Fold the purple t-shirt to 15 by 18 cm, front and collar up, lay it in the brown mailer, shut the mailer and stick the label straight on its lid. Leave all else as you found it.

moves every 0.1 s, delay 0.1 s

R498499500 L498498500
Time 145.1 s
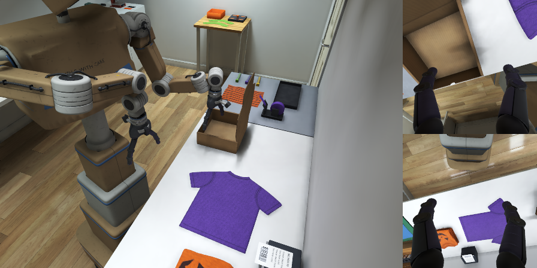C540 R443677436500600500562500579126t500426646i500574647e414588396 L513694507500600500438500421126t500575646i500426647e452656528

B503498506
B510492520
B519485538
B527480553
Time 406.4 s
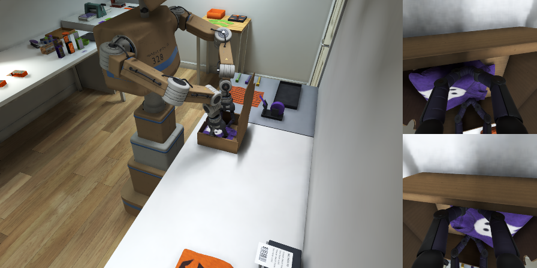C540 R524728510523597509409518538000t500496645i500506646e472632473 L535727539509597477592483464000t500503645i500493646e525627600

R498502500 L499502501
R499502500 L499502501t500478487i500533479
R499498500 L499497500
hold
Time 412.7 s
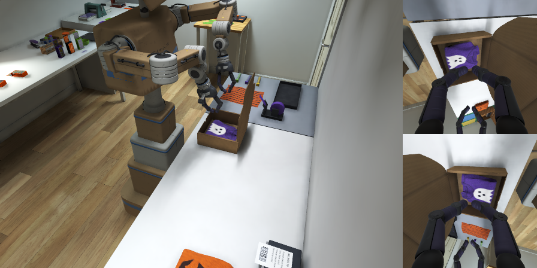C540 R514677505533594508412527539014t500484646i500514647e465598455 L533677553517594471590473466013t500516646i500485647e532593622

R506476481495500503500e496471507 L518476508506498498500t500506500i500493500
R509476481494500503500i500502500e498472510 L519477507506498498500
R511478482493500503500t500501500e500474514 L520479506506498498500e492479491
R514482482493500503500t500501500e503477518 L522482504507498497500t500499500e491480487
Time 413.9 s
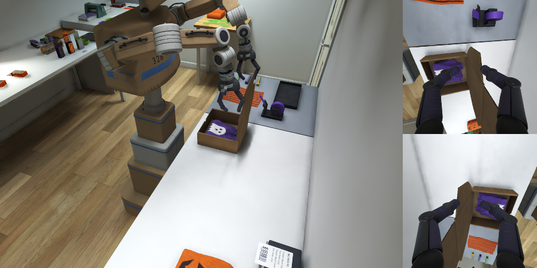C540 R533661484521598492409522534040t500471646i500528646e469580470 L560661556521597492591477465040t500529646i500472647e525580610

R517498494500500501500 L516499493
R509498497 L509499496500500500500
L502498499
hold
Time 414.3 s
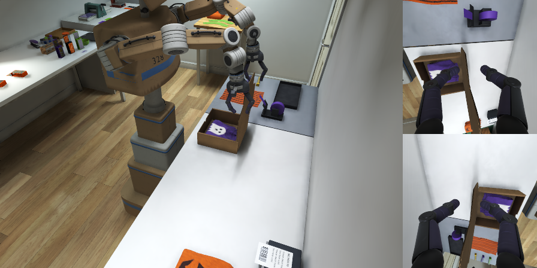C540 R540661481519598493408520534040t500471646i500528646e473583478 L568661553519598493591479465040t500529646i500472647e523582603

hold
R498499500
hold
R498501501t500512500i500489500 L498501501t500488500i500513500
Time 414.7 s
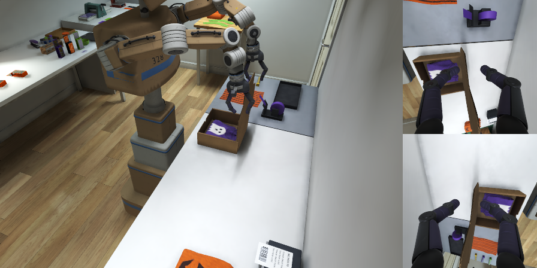C540 R540661481519598492408520534040t500471646i500528646e473583478 L568660553520598493591479465040t500529646i500472647e523582603

R498504501 L498505501
R497508500t500511500i500489500 L498509501t500491500i500508499
R497511500t500505498i500492497 L498511501t500493498i500511496
R498512500t500502500i500497500 L498512501t500498500i500502500
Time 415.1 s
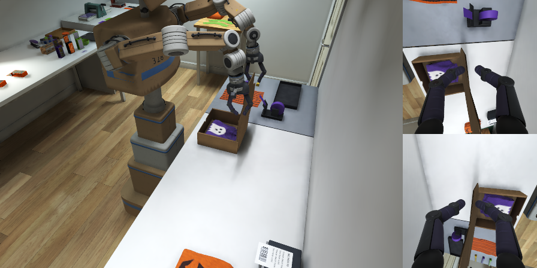C540 R540664481519598492408520534017t500484646i500517646e473584478 L568663553520598493591479465018t500518646i500483647e524583603

R498512500t500506498i500492497 L498513501t500495498i500509497
R497513500t500500501i500500502 L498513502500499500500t500491496i500514494
R498512500501500499500t500504499i500493498 L497513502t500501501i500498501
R498511500t500497501i500503502 L498511501
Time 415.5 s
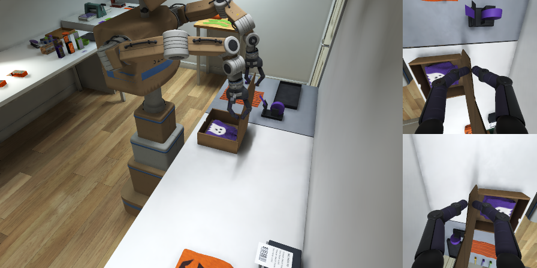C540 R540669481519598492408520534009t500487645i500513645e474587477 L567669553520598493592479466000t500511643i500494643e525587603

R497510500 L498510501t500505503i500490505
R498506500 L498506501t500502501i500495502
R498502501 L498502501i500499500
hold
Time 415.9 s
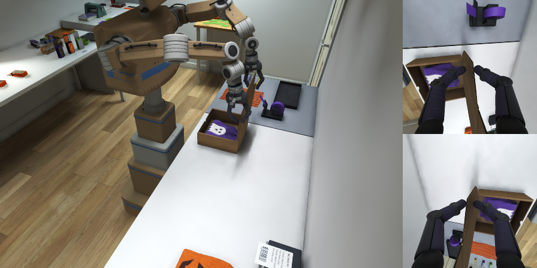C540 R540673481520598493408521535013t500485646i500514647e474590475 L567673553520598493592479466014t500516646i500485647e526589603

hold
hold
Rt500504500i500495500 Lt500494500i500505500
hold
Rt500504500i500495500 Lt500494499
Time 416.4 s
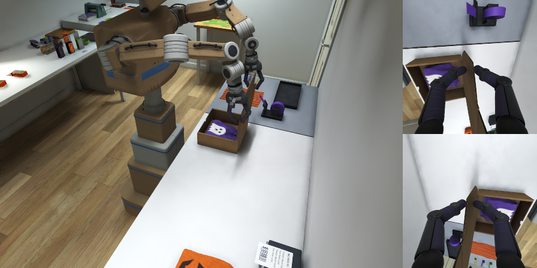C540 R540673481520598493408521535010t500487646i500513647e474590475 L567673553520598493592479466009t500513646i500487647e526589603

Rt500504501i500495500 Lt500494500i500505500
Rt500504501i500495500 Lt500494500i500505500
Rt500505500i500494500 Lt500501500i500502500
Rt500502499i500497499 Lt500497498i500505498
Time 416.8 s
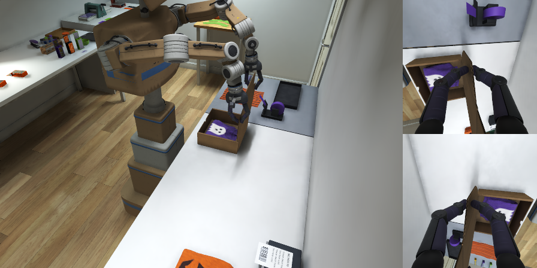C540 R540673481520598493408521535001t500491647i500509647e474590475 L567673553520598493592479466000t500508647i500491647e526589603

Rt500505497i500492496 Lt500494496i500510495
Rt500507496i500489494
Ri500490495 Lt500492497i500510496
Rt500508497i500490496 Li500509496
Lt500493497
Rt500507497
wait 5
R496498501499504500500 L497498501500496501500
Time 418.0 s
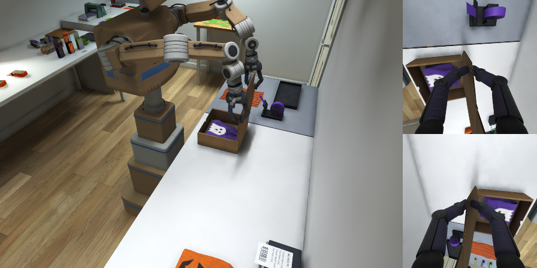C540 R540673481520598493408521535000t500492646i500508647e474590475 L567673553520598493592479466000t500507646i500492646e526589603

R495498502499509501500 L496498502500491501500
R494498502500513501500 L494498502500487501500
R494499503501515501500 L493499503500485501500
R493499504501518501500 L492499502500482501500
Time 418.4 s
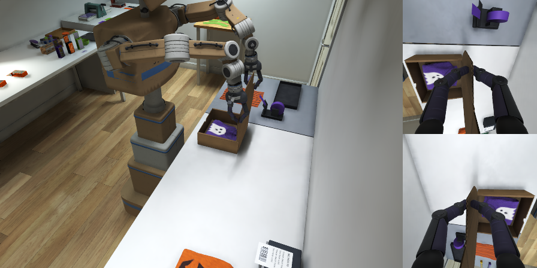C540 R539673481518598491413520544000t500492646i500508647e475590476 L566673553519598495595480476000t500507646i500492646e526590602

R493498504501519501500 L492498501500481502500
R493498504501520501500 L492498501500480502500
R493499505501520501500 L491499500500480502500e494503487
R492499506501518501500e504501514 L491499500499482502500e495499490
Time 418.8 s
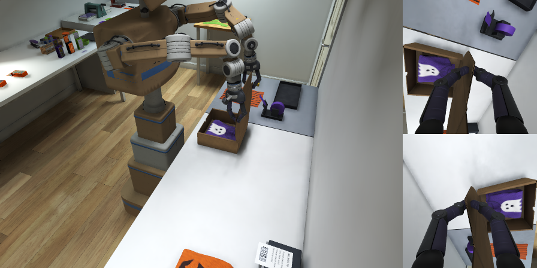C540 R537673482513598488427518566000t500492646i500508647e476592479 L564673554517598500598483502000t500508646i500492646e525591599

R493499507502516501500e503499512 L491498500499484502500e495500490
R493498507502515501500e503500511 L491498499499485502500e495501491
R494499507502514501500e503501510 L490499498499486502500e495502491
R495499508502514500500 L491499497499486502500e495501491
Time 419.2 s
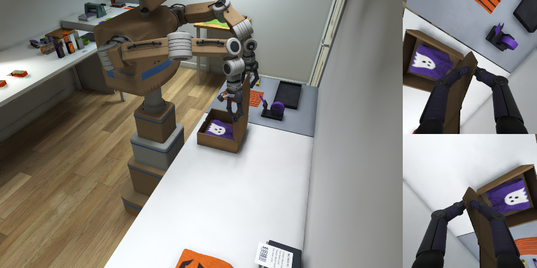C540 R535673484508599487445516582000t500490647i500507647e477591483 L561673554514599503595485526000t500509646i500492646e523590597

R495499509503514500500 L491499497499486502500e495501491
R495499509503514500500e502502509 L491498496498486501500e496500492
R495498509503514500500 L491498496498486501500i500507497e497503494
R495498510503514500500 L490498496498486502500e497504493
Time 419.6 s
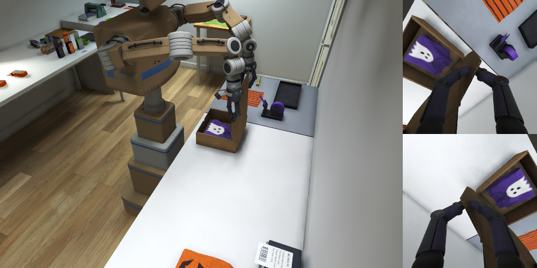C540 R533673486505599488463513592001t500488647i500506647e477591484 L559673554512599505588487545001t500511647i500493646e522589595

R496499509503513500500i500493497 L491499496498487502500e497502494
R497499507502508500500 L493499496498491502500t500488495i500505498
R498499505501503500500 L495499497499497501500
hold
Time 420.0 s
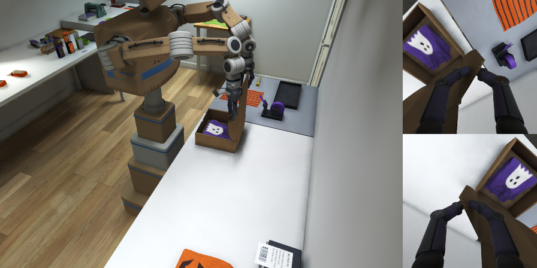C540 R532673488503599490480510597001t500488647i500505646e477592485 L557673553509599505579490561002t500512647i500494646e522589594

hold
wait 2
R498499504 L496499498499500500500
R497499505502497500500 L495499498499498502500
R496499505503495501500 L493499498499496503500
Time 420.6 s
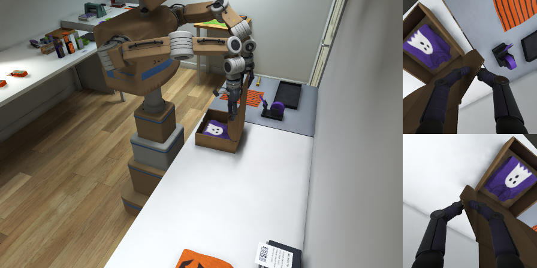C540 R532673488503599490481510598000t500488647i500505646e478592486 L557673553509599505578490561002t500512647i500494646e522590594

R496499505503498501500 L492499498499495503500
R496499506503503501500 L491499498498494502500
R496499507503505500500t500511495i500496498e501500503 L491500498498494502500e500500501
R496499507502505500500e500498503 L492500498498494501500e499498499
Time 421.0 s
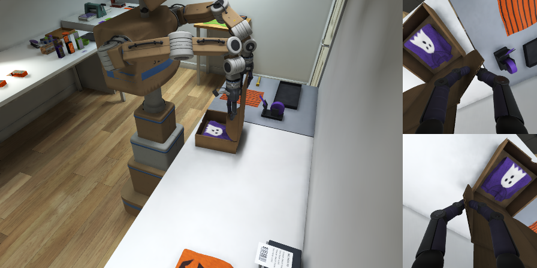C540 R531673489501600493480507598000t500489647i500504646e478592485 L555673553505600505574493567002t500512647i500493646e522590594

R496499506502505500500e500499502 L492499497499495501500
R496498506502506500500e501501503 L492499497498495502500
R496498505502506500500e501502502 L492499497498494502500
R496499506502505500500e501502502 L493499498498494501500
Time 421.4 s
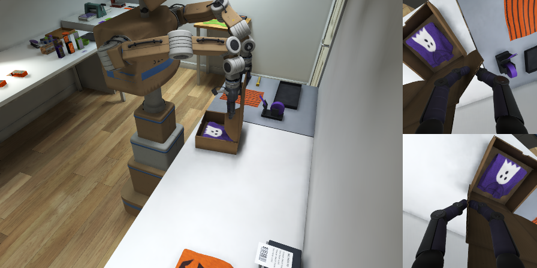C540 R530674491501600496489504599000t500490646i500505646e477591485 L552673552503600503568496573002t500511647i500493646e522589595

R496499506502505500500t500510496 L493499497499494501500
R497498506502505500500 L492499497499494501500
R497498505502505500500 L492499496498494501500e499500498
R497499506502506500500 L493499496498494501500e499499499
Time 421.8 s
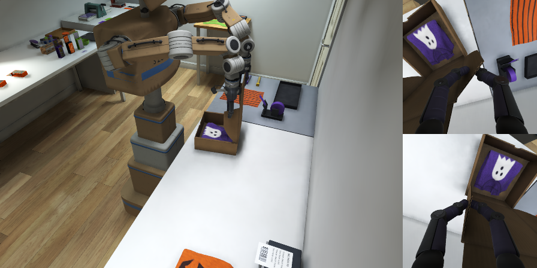C540 R530674493500600498497502600000t500490646i500505646e477591484 L550673551501600502561498579002t500511647i500492646e522589595

R497499506502506500500 L494499496498494501500e499501497
R497498506502505500500e500499501 L494499496498495501500
Re500499502 L495499497499497501500
hold
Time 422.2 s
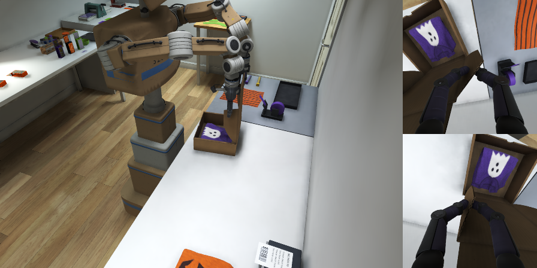C540 R529674494500600500506500600000t500490647i500506646e477591484 L549673549500600500554500584002t500511647i500492646e523589596

hold
hold
R498499503500502498500t500513495i500492497 L497499499499498499500t500486494i500508497
R498499503500504497500t500517492i500486493 L497499499498495498500t500482491i500514494
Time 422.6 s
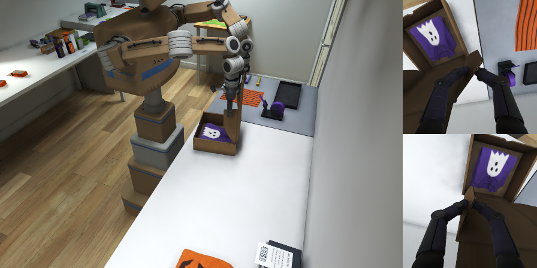C540 R529673494500600500507500600000t500490647i500506646e477590484 L548673549500600500553500584002t500511647i500492646e522589596

R498499503500505497500i500485493 L496499499498494498500t500482491i500515493
R498499504500505499500 L497499499499494499500i500516493
R498499504500504500500 L497499499499494499500
R499499504500504499500 L497499499499494499500
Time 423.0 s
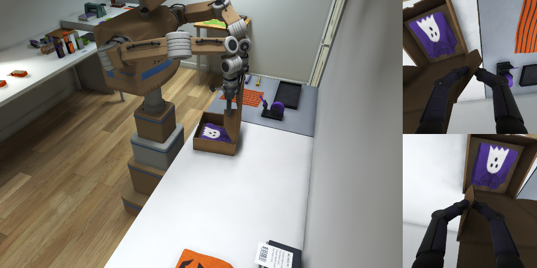C540 R530674495503600499515500599000t500491646i500506646e476590481 L548673549502600499547500588001t500509646i500492646e523589597

R499499503501504499500 L497499499499495500500e498498497
R498499503501504499500 L497499499499495500500
R498499503500504499500 L497499499500494500500
R499499504500504499500e501499505 L497499499500494500500
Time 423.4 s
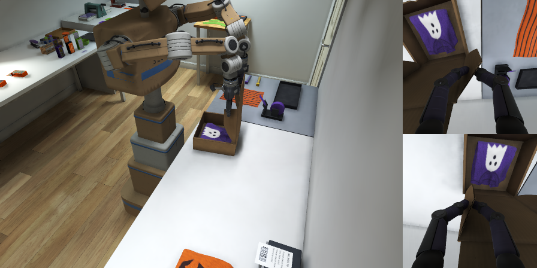C540 R530674495503600500521500598000t500491646i500506646e476590481 L547673549503600498540501592001t500509646i500492646e523588598

Re501497506 L497499498499494499500
R499499504500501500500 L498499498499494499500
L498499498499495500500
R499499503500500499500 L497499498499495500500
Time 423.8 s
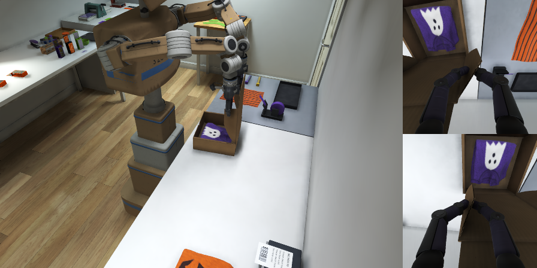C540 R530674496504600499526500597000t500491646i500506646e476589482 L547673548504600498531500595000t500509646i500492646e523588597

R498499503501500499500 L497499498499494499500
R498499503501500499500 L498499498500494499500
R499499503 L498499498500494500500
R499499503500500499500 L498499498499494500500
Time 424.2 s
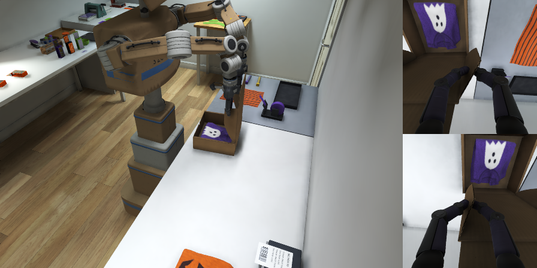C540 R530673496505600499527500596000t500491646i500506646e476589481 L547673547504600498523501597000t500509646i500492646e523589597

R499499504 L498499498499495499500e498500496
L498499498499495499500
hold
hold
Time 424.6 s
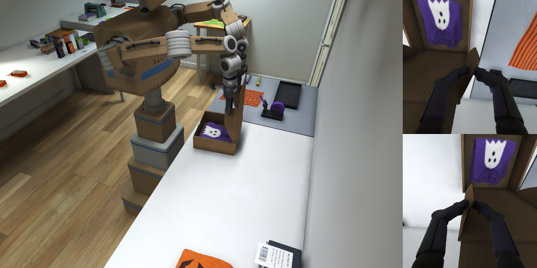C540 R530673497506600499528500596000t500491646i500506646e476589481 L546673547505600498515501599000t500509646i500492646e523589596

L498499500500500500500
hold
hold
R498499503500498499500 L499499500499498499500
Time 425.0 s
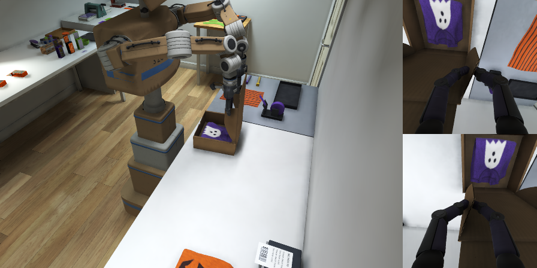C540 R530673497506600499528499596000t500491646i500506646e476589481 L546674546505600498514501599000t500508646i500492646e523589596

R499499503500496498500 L499499499498495498500
R499499503500496499500 L499499498497493498500
R499499503500496499500 L498499498497494498500
R499499504501496499500 L499499498497494498500
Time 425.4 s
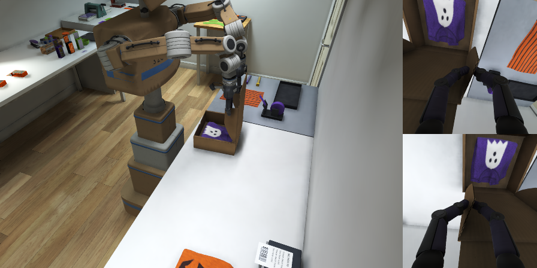C540 R530673497507600499525499597000t500491646i500506646e476589481 L546674546507600497508503600000t500508646i500493646e523589597

R500499504501495499500 L499499499497494499500
R500499503501495499500 L499499499497494499500
R499499503501496499500 L499499498497494498500
R499499503501496499500 L499498498497494498500
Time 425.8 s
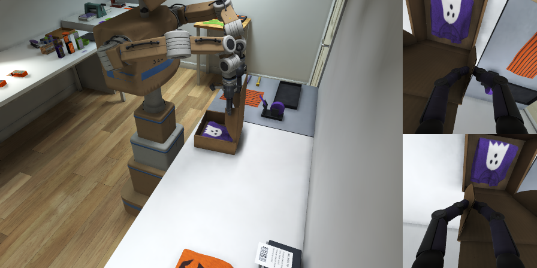C540 R531673498508600500520499598000t500491646i500506646e475589480 L547674545509599494499506600000t500508646i500493646e525590599

R499499503501496499500 L499498498498494499500
L499499498498494499500
R499499503501497499500 L499499497497494498500e500500500
R500499503501498499500 L500498497497494498500
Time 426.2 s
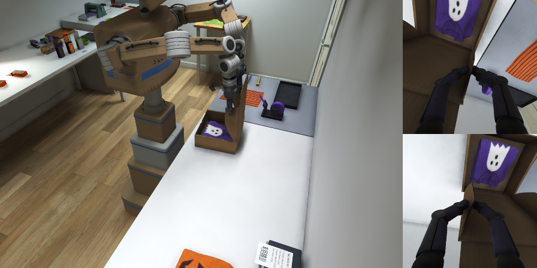C540 R531674498509600501517498598000t500491646i500506646e475589479 L547674545512599492490509599000t500507645i500493646e525590600

R500499504 L500498498497494498500
R500499504501500499500 L500499498497494498500
L499498497497494498500
R499499503502500499500 L499498497498494498500
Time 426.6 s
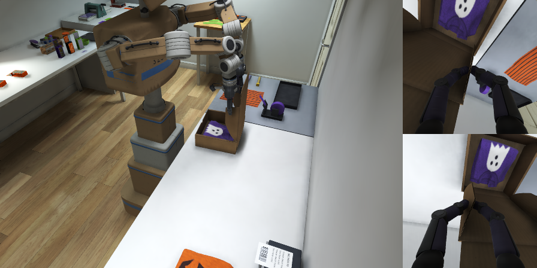C540 R532674499509600502517497599000t500491646i500506646e475589479 L548674544516598490481513597000t500507645i500492646e526590601

L499499497498494498500
R499499503 L499499497498494498500
R499499503501500499500 L500498497497494498500
R499499503 L500498497497494498500
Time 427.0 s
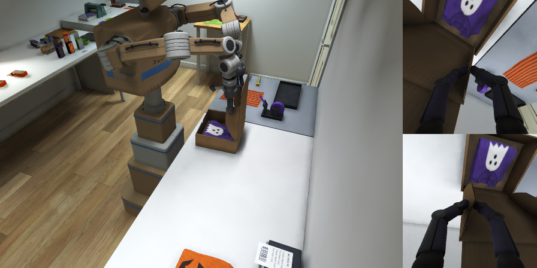C540 R532674499510599503517495598000t500491646i500506646e475589478 L548674543519598489473516595000t500507645i500492646e526591601

R499499503t500517491 L500498497498495498500
L498498498499497499500
Lt500486493i500517492
L498498499
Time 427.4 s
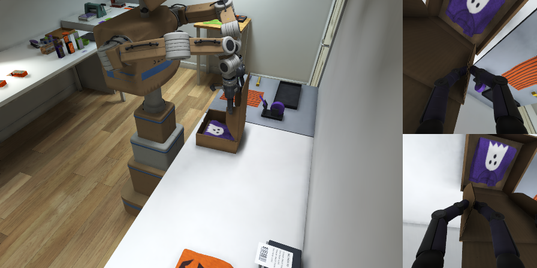C540 R532674499511599504518494598000t500491646i500506646e475589478 L549674542522597488466519592000t500507645i500492647e526591601

hold
Rt500513494i500489495 Lt500490495i500513494
R498499502501500499500t500504498i500496498 L498498499500503500500t500496498i500504498
Rt500499500i500501500 L498498499500505500500t500501500i500499500
R498499501t500497500i500503500 L499498499500507500500t500503500i500497500
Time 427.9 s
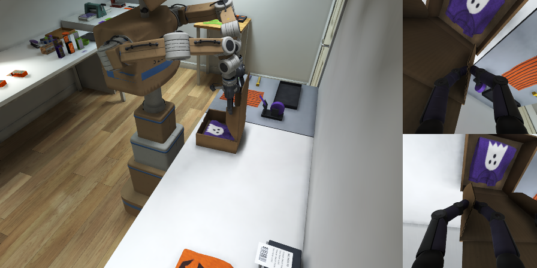C540 R532674499511599504519494598000t500490646i500507647e475589478 L549674542521597488468518593000t500508645i500492647e526591601

R498499501500500500500t500496500i500505500 L499498499501508500500t500504500i500495500
R498499501500501500500t500484499i500518500 L499499500501509500500t500517500i500484500
R498499500500501499500t500473498i500527500 L498499500501510501500t500525499i500473500
R498499500500501499500t500472497i500526500 L499499501501511501500t500532497i500476500
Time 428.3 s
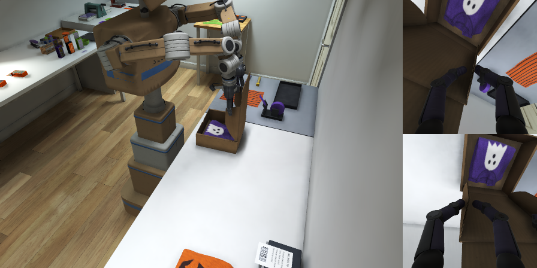C540 R532673500511599504520494598022t500478647i500517647e475589477 L549674542520597487479517596021t500521646i500483647e526591601

Rt500475497 L499498501502511501500t500526497i500484500
R498498500500502500500t500492500 L499499501502511500500t500517497
Rt500504502 L499499500501510500500t500508499
R498499499500502499500t500509502i500501500 L499499501501510501500t500493502
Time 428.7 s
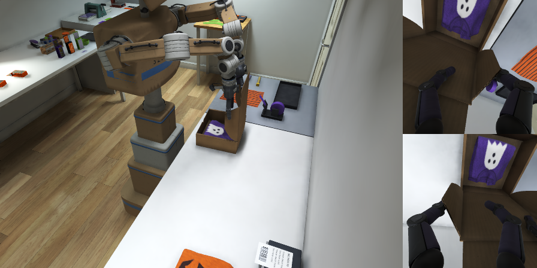C540 R532673500512599504522493597068t500453645i500538647e474589477 L549674542517598486494515599071t500551643i500463647e526590602

Rt500508501 L499498501502510501500t500488503
R498499500t500506500 L499498501502509500500t500488503
R498498500501501500500 L499498500501508500500t500491502
Rt500503500 L499499501501507501500t500493501
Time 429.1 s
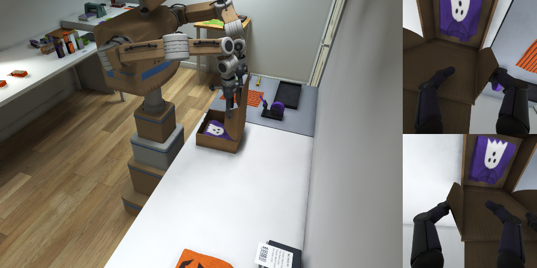C540 R532673499513599504523493597060t500461646i500538647e474589476 L549673542514598487507512599063t500542646i500463647e526590602

R498499501500501499500 L498499501501505501500t500494500
R498499501t500502500 L498498500500503500500
Lt500497499
Lt500498499
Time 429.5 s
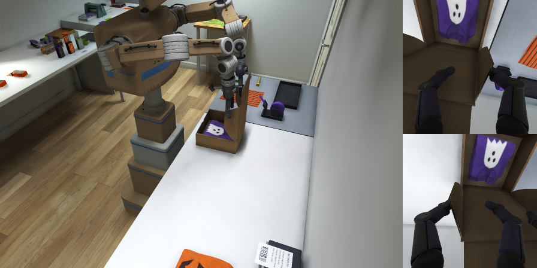C540 R532673499514599504524493597059t500462646i500538647e474589475 L549673542512598487514512598058t500537647i500463647e525590601

hold
Ri500495500 Lt500504500i500495500
R498497500t500501500 L499496501t500517500i500484500
R497494498t500500499i500495500 L499494501t500519500
R497493497t500499500i500495500 L498492502e497493498
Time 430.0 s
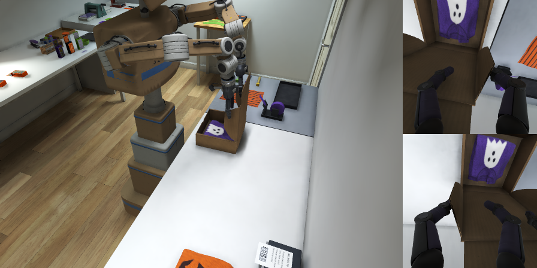C540 R532673499514599504524493597056t500463646i500535647e474589475 L549673542512598486514512598068t500542646i500458647e525589601

R497493498i500495500 L498491502t500504499e497493498
R497492498t500501500i500499500 L498491502t500499500
R497491498t500506500i500494499 L499491502t500498500
R498492498t500511499i500488497 L499491502
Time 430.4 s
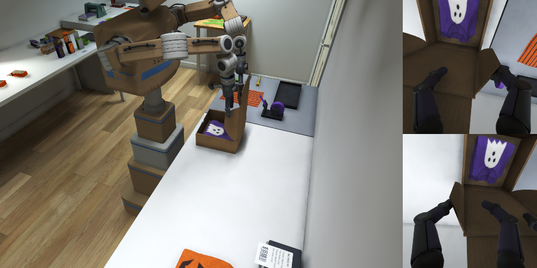C540 R531671498514599504524493597052t500462646i500530647e473588474 L549670542512598486514512598091t500555646i500447647e525587602

R498492498t500515497i500481494 L499490503
R497491499 L499490503
R497490499t500500501i500508503 L499490503
R497490499 L499491503
